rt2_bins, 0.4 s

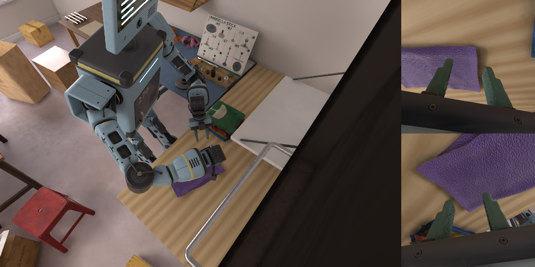R 467 -161 871, -23 30 -93, -83 -56 2, 43. L 382 -34 867, 20 -31 -93, 83 56 -2, 46. Base. Camera 642 -659 1854, -23 54 -81, 94 34 -4

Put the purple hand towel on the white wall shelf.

0 144 134 119 124 136 148 148 136 121 119 122 131 148 148 128 128 128
